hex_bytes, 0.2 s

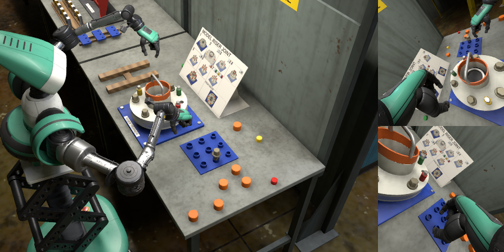R -48 1237 1250, 1 100 -1, 63 0 78, 23, tips 15 21 124, 15 73 126, 6 43 74, -10 40 66, -21 39 60. L -187 1104 1621, -1 100 0, -95 -1 30, 22, tips 15 -21 124, 15 -73 125, 6 -43 74, -10 -40 66, -21 -39 60. Base. Camera 2220, 0 70 72, 100 1 0

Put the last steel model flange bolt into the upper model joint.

5928B78917FB7EE771C38800800800800800800800800800800800800800800800800800800800800800C51800800800800800800800800800800800800800800800800800800
